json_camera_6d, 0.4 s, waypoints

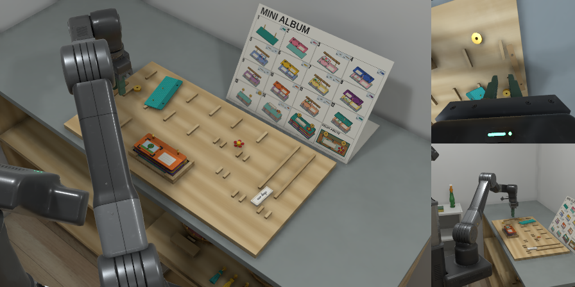R -285 -163 1610, 1 68 73, -68 -53 50, 23. Camera 1145, 0 -68 -74
{"arm": {"position": [-0.285, -0.163, 1.610], "rotation": [-0.734, 0.501, -0.459, -0.679, -0.535, 0.502], "gripper": 0.023}}

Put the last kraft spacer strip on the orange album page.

{"arm": {"position": [-0.305, -0.181, 1.648], "rotation": [-0.540, 0.620, -0.569, -0.842, -0.397, 0.366], "gripper": 0.023}}
